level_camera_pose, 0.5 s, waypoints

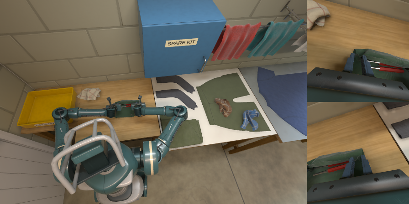R -102 1038 568, -7 71 70, 100 0 9, 22. L -294 1039 554, -7 72 69, 99 0 11, 22. Base. Camera 1080, 2 87 49, 100 -2 0
R474760392493571570600500509022 L426760389493572569599500511022 B500500500

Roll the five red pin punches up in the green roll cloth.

R474754380497592538600500509026 L425754374495593537599501510026
